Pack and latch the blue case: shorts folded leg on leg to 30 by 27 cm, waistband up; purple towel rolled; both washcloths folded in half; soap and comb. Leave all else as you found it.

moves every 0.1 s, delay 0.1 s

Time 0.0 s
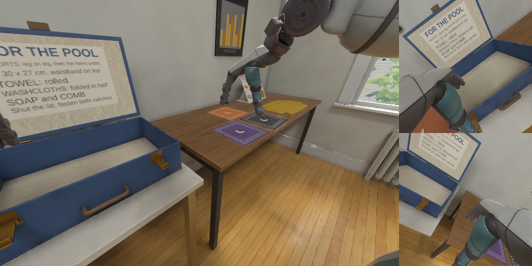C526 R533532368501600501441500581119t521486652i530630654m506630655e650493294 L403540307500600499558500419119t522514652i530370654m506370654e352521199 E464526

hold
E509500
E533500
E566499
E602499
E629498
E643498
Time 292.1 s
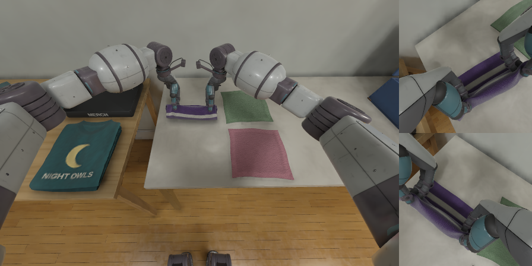C554 R515636390496576436494564576005t524545652i529571653m506571652e597583319 L467638391503576435493435424004t524455653i529430653m506432652e389569319 E500554

R500508515493499500500 L500509514494500500500
R500510514494499500500e478494510 L500510514494500500500
R500511514496500500500t500521492i500488496 L500511514495500501500
R500512513497500500500 L500512512
R500511510 L501511510499501500500
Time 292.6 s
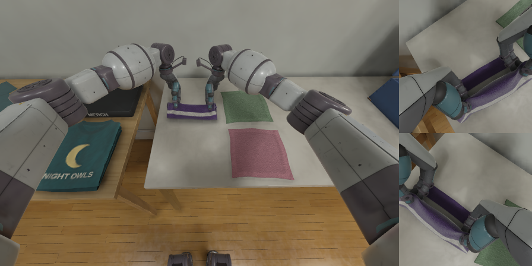C554 R515641397496569428493572569005t524545653i529571653m506570652e586581324 L468642398503569428493428431004t524455653i529430653m506432652e401570324 E500554

R500509507499500500500 L500509507499501500500
L500504504
R500502501
hold
hold
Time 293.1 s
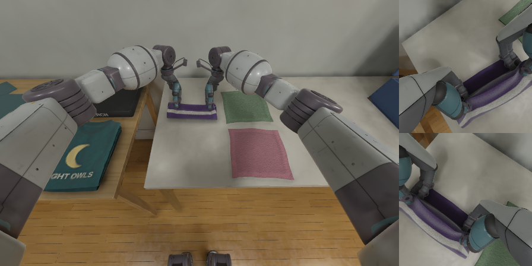C554 R515644400496568427493573568005t524545653i529571653m506570652e581581326 L468645401503568427492427432004t524455653i529430653m506432652e407571326 E500554

hold
R501499500t500519493i500490497 L500500500t500480493i501512496
Rt499510497i501496499m500501501 L500499500t499489497i501506499m500499501
R500498500t498498500i501503501m500506502 L500498500t498501500i501497501m500494502
R500498500t497496500i501504501m500505502 L500498500t497503500i500497501
Rt497492500i500508501m500508501 L500498500t497506500i500493500m500492501
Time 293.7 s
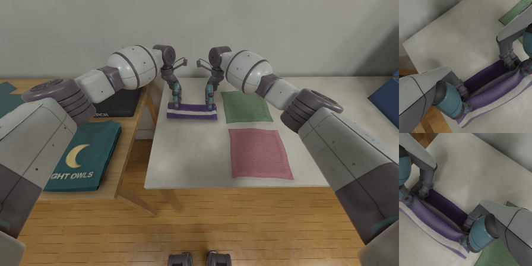C554 R515643400496568427493573568008t524544653i530573653m506573653e581581326 L468645401503568427493427432007t524456653i530428654m505430653e406571326 E500554

R500498500t498495500i500504501m500503501 L500498500t498502500i500498500m500497501
Rt499494500i500505500m500504500 L500498500t499505500i500495500m500496501
R500498500m500503500 Lm500497500
R500499500t500498500i500502500m500502500 L500499500t501503500
hold
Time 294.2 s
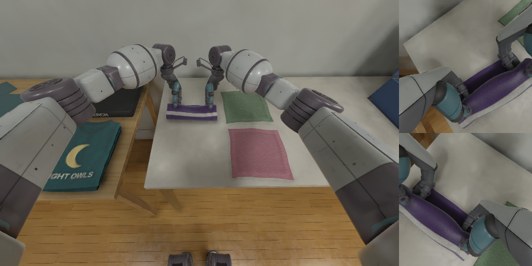C554 R515642400496568427493573568024t521535653i530580654m506580654e581581326 L467644401503568427492427432021t520463653i530421655m505422655e406571326 E500554

hold
hold
hold
R502500503501500500500 L497500503
R506500506502500500500t501499500i500501500m500501500 L494500506502500500500t500501500i500499500m500499500
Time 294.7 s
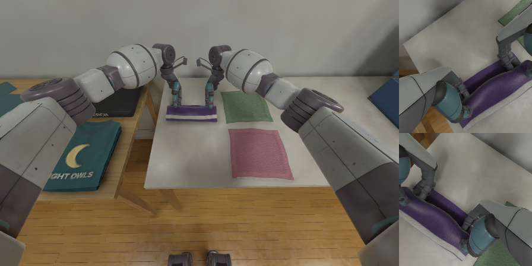C554 R515642400496568427493573568026t521535653i530581655m506581655e581580326 L467644401503568427492427432023t522464653i530420655m505420654e406571326 E500554

R510499510503500500500 L491499509503499500500
R512499512504500500500t500498500m500502500 L489499511504499500500e495494500
R511498512505500500500i500501500 L488498512505500500500t500502500i500499500m500498500
R510498510505500500500t500498500i500502500m500502500 L489498510505500500500
R506497506506500500500 L494497506506500500500t500502500i500498500m500498500
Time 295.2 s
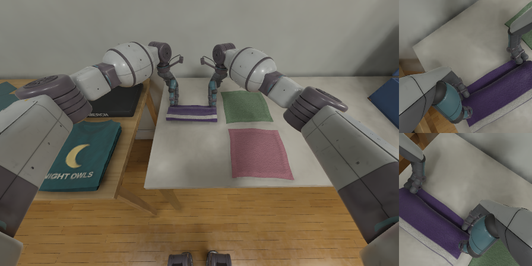C554 R520642405496572431493568573029t521533653i530583655m506583655e583579326 L463643406503572431493431428026t521465653i530419655m505419654e405569326 E500554

R502496503506500500500t500498500m500502500 L498496503506500500500
R500494501506500500500i500501500 L500494501507500500500t500502500i500498500m500498500
R500493500506500500500t500498500i500502500 L500493501507500500500t500501500
R500493500507500500500m500502500 L500493501507500500500t500502500i500498500m500498500
R500493500507500500500 L500493500506500500500t500501500i500499500
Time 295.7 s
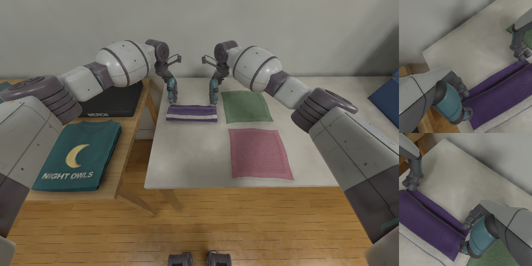C554 R521639407496579439493560579034t521531653i530585655m506585655e588579324 L462641408503580440493440420031t521467653i530416655m505416654e399568324 E500554

R500493500506500500500t500498501i500502500m500502500 L500492500506500500500t500502500i500498500m500498500
R501493500506500500500 L500492500506500499500i500499500m500499500
R500494499506500500500t500498500i500502500m500502500 L499494499506500499500t500503500i500498500m500498500
R500495499506500500500m500501500e514498495 L499496499506500500500t500501500m500499500
R500496499506500500500t500498500i500501500m500502500 L500497498507500500500t500502500i500498500m500498500
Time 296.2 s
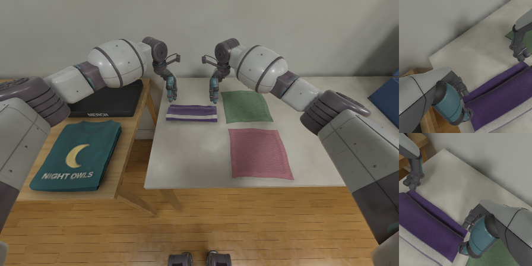C554 R521636407497586449493551586039t521529653i530588655m506588655e595579322 L462638408503586449492449414036t521470653i530414655m505414654e392567321 E500554

R500497499506500500500m500501500 L500497499507500500500
R499499497507500500500i500502500m500501500 L501498497506500500500t500502500i500498500m501498500
R500499497507501500500i500501500 L501498497506500500500i500499500m501499500e489497494
R499499496506501500500t501499500i500502500m500501500 L501499496506500500500t501502500i500498500m500498500
R499498496506500500500i500501500 L501498496507500500500i500499500m500499500
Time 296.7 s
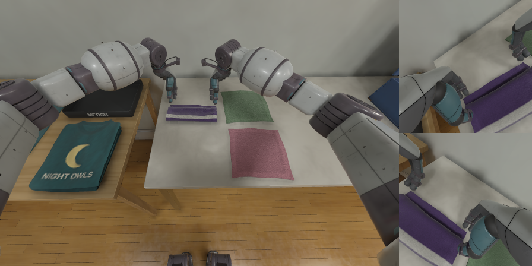C554 R521635406497591459494541591042t521527654i530589655m506589655e601579319 L462637407503591459493459409040t521472653i530412655m506411655e386567317 E500554

R498499495506499500500t501498500i500501500m500502500 L501499494506500500500t500502500i500498500m500498500
R498499494506500501500t500499500m500501500 L502499493506500499500m500499500
R498499493506500501500t500498500i500501500m500502500 L503499493506500499500t500502500m500499500
R499499492506500500500t500499500m500501500 L502499493507500500500
R497499492507500500500t500498500i500502500m500502500 L503499492507500500500t500502500i499499500m500498500
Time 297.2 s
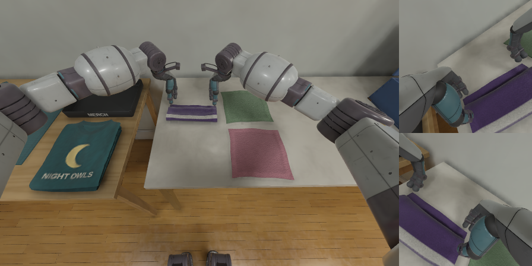C554 R520635404496595469493530595046t521525654i530591655m505591655e606581315 L463636405503595469492470405044t521474653i530410655m506410655e380567313 E500554

R496498492507500500500t500499500i500501500m500500499 L502499491506500500500m500499500
R497499491506500500500t500498500i500502500m500501500 L502500490506500500500t500502500i500498500m500498500
R497499490506500500500t500499500i500501500 L503499490506500500500t500501500m500499500
R497500489506500500500t500498500i500502500m500502500 L503500489506500500500t500502500i500498500m500498500
R497500489506500500500t500499500i500501500 L504500489506500500500m500499500e490499492
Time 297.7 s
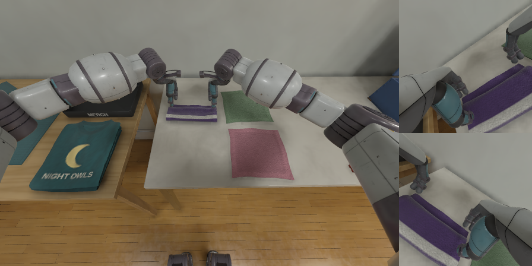C554 R518634400497598481493519598049t521523654i530593655m505593655e611583312 L464636401503598481492481402048t521476653i530408655m506407655e375568309 E500554

R496499489506500500500t500498500m500502500 L504500487506500500500t500502500i500498500m500498500
R496499488506500500500t500499500m500501500e509501493 L503499487506500500500i500499500m500499500
R496500487506500500500t500498500i500501500m500501500e509501493 L504500487506500500500t500502500i500498500m500498500
R496500487506500500500t500499500 L505500487507500500500i500499500m500499500
R496501487506500500500t500499500i500502500m500501500 L504500487506500500500i500499500m500499500
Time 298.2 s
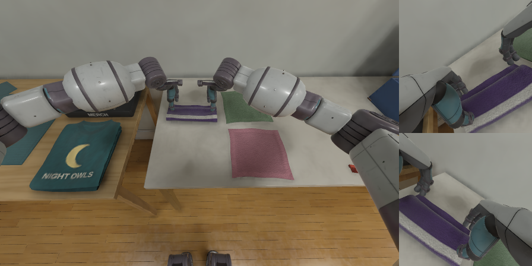C554 R516634394497600493494507600053t521521653i530594655m505595654e616585307 L466636394503600493492493401053t521479653i530405655m506405655e369569304 E500554

R496500489505500500500 L503500488505500500500
R497499491504500500500t500499500m500501500 L503500491504500499500t500501500i500499500m500499500
R498500494503500500500 L502500493503500499500
R499501496
L500500499
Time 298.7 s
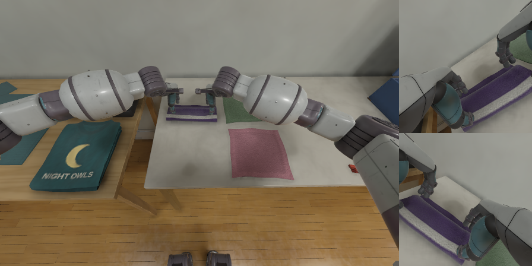C554 R515634390497600500494500600055t521520653i530596655m505596654e618587305 L468636390504600500493500400055t521480653i530404655m506404655e367571301 E500554

hold
hold
hold
R500500498501500500500 L500501498501500500500
R500502496502500500500 L500502496502500500500m500501500
R500505493504500500500 L500505494504500501500
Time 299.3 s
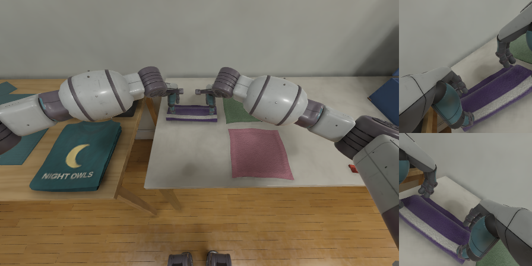C554 R515634390497600500494500600055t521520653i530596655m505596654e619587304 L467636390504600500493500400055t521480653i530404655m506404655e367571301 E500554

R499506491505500500500t500501500i500499500m500499500 L500507494505500500500t501499500i500501500
R499509490506500500500 L500509492506500500500
R499511490506500500500i500498500m500498500 L500510493506500500500i500502500m500501500
R499513491506500500500 L500513493507500500500t500499500
R500514492507500500500t500501500e505508491 L500514495507500500500t500499500m500501500e496509493
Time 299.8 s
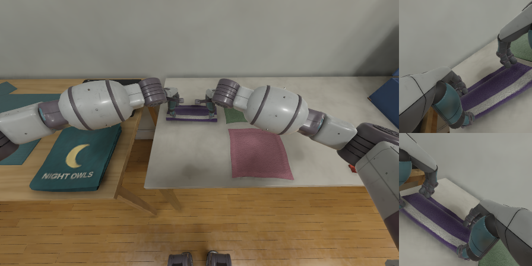C554 R515638386497600509494491599053t521521653i530595655m505595654e621591300 L467640387503600509493509401054t521479653i530405655m506405655e365574297 E500554

R500515494506500500500 L500515496506500500500
R500515497505500500500 L500514497505500500500t500499500
R499515498503499500500 L501515498503500500500
R500515499 L500516499
R500513500 L500513500
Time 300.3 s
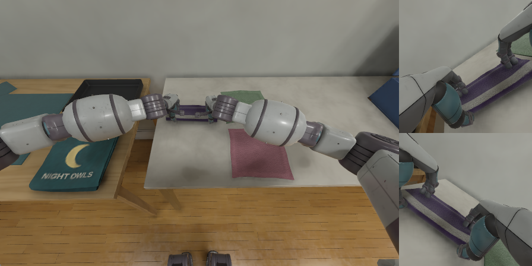C554 R514645384497598518493482598052t521522654i530594655m505594654e622595296 L467646385503598518493518402052t522478653i530406655m506406655e364579294 E500554

R500511500 L500510500
R500507500i499500500m501500500 L500506500
hold
Li500500499m500501500
Ri500499500
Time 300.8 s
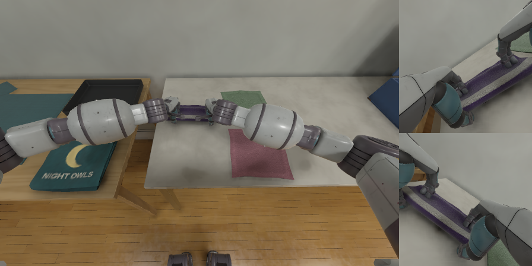C554 R514648384497598519493481598052t521522653i530594655m506594654e622597296 L468650386503598519493519402052t522478653i530406655m506406655e364581294 E500554

Rm500500501
Rt500501500 L500503501
R500505501t501505499i500496499m500499500 Lt500494499i500504500m500502499
Rt501512498i500492499m500497499 L500503502t500499500i500500501m500501500
Rt501517497i500488498m500495499 Lt500499500
Lt500493499i500505499m500503500
R500504500t499492501i500502500m500500501 Lt501486498i500509499m500505500
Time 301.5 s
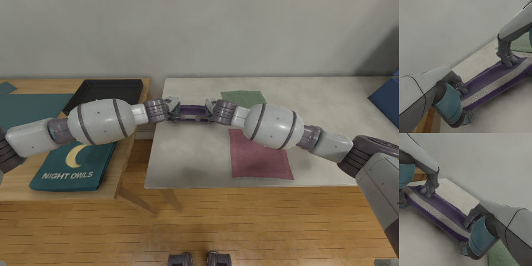C554 R514648384497598519493481598038t522532652i530590654m506592653e622597295 L468650386503598519493519402048t522476653i530407655m506407654e364582294 E500554

Rt499489502i500504501m500500501 Lt501479496i500513498m500508499
R501504501t500494502i500501501m500501501 L499503501t501483497i500513498m500508499
R501504502t501507500i500496500m500499501 L499503502t501487497i500511498m500508499
R501504504t501517497i500491498m500496499 Lt500496500i500507499
Rt500499500i500500501m500500501 L500504502t500501501m500505500
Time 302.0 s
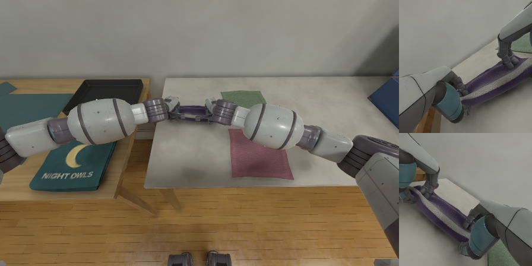C554 R514648384496598519493481598039t522530653i530588654m506591654e622597296 L468650386503598519493519402019t523455649i530417653m506414653e364581294 E500554

R500505503t499495501i500499501m500498501 L500504502t499504502i500503500m500503500
R501505502t499495502i500503501m500498502 L499504502m500503500
R501505503m500497501 L499504502t499503501i500501500
R501505504t500503500m500496501 L499505503t500498500i500503500m500504500
Rm500496500 L499505504
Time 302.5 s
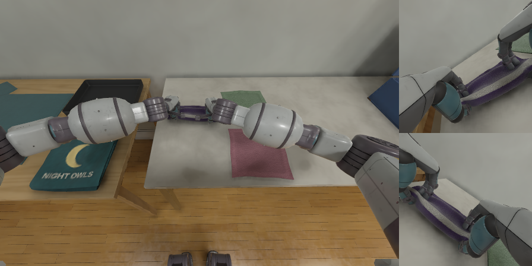C554 R514648386496598519493481598034t521532654i530586654m506587654e621597296 L468649387503598519492519402020t522459651i530420654m506417653e365581294 E500554

R501505503t500504499m500496500 Lt500491498i500507499m500505500
R501505503m500499500 L499505503t501487496i500509497m500506498
R501505504t500508498i500495499m500498500 L499505503t501484495i500511497m500507498
R501506504t501516496i500490498m500496499 L499505503e501497502
R501506504t502522493i499486496m500494498 L499505503i499511497
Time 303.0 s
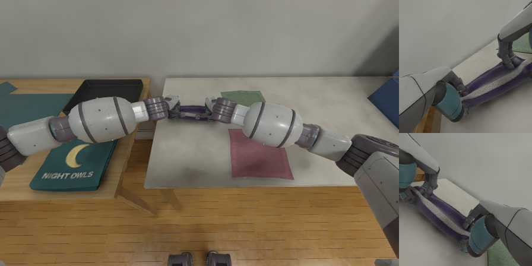C554 R514647387496598519493481598029t522535653i530585654m506584654e621597297 L468649388504598519492519402013t522455651i530423653m506421653e365581295 E500554

R501506503m500495499 L499505503t501486496m501506499
R501506502i500490497m500495499 L499505503t501485495i500511496
R501505502t501511497i500491498 L499504504i500512497m500506499
R501505503 Lt501484495
R501505503t501512496i500491498m500495499 L500505504m500506498
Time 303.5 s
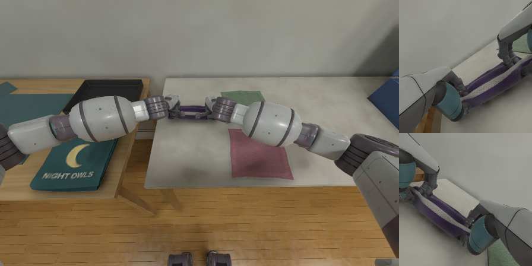C554 R514648388496598519493481598013t523547650i530579653m506580653e620597297 L468650389504598519492519402011t522455651i530423653m506423653e365581296 E500554

R501506503t501513496i500490498m500494499 L499505504i500512496m500506498
R501506504 L499505504t501483494i500513496m501507498
L499505504
R501506504t501515495i499490497m501494499 L500505504
L500506504t501482494m500506498
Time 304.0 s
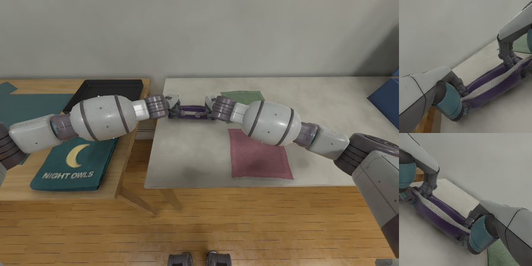C554 R514648389496598519493481598011t523546651i530577653m506579653e620597298 L468649391504598519492519402010t522455651i530424654m506424654e366581296 E500554

hold
Ri500490497
L499505502
hold
R501506502i500489497m500494499 Lm500507498
hold
Rt501516495
Lt501481494i499513496
Rm500494498
Rt501517494i499489496
R501506502498501500500 L499505502499500500500i500514495m500507497
R501505503497501500500e499496504 L499504503497500500500
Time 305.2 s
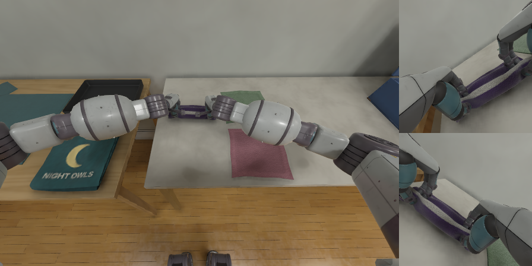C554 R514648389496598519493481598010t523546651i530577654m506577653e620597298 L468649391504598519492519402010t522455652i530424654m506425654e366581296 E500554

R501503505495500500500 L499502505495500500500
R501501506494500500500 L499500506494500500500
R501499507492500500500 L499498507493500500500
R501497506492500500500 L499497507492500500500
R501495507492500500500 L499495507492500500500
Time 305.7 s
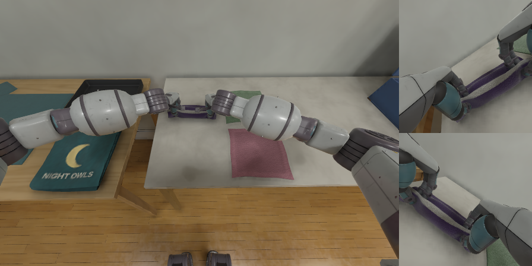C554 R514647390496599512493488599010t523546651i529576653m506577653e619594300 L468648392504599511492512401010t522455652i530425654m506425654e367578298 E500554

R501495506491500500500 L499495506492500500500t502480493i499514495
R501495506491500500500 L500494505492500500500
R501495506492500500500 L500494506492500500500
R500495506492501500500i500489497 L500495506492500501500e507489512
R500495506492501500500 L500495505492500501500m501507498e507489511
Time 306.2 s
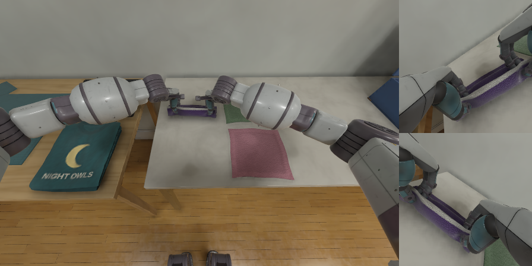C554 R515644392496600498493502600009t523546651i529576653m506576653e616590304 L468645394504600498492498400009t522455652i530425654m506426654e370574302 E500554

R500495506492500500500 L500495505492500500500e508491510
R501494506492500500500t501517494m500494498 L500494506492500500500
R500496505492500500500 L500495506492500500500i500514495
R500496505492500500500t501518494 L500496505492500500500
R500495506492500500500i500489497 L500496506492500500500
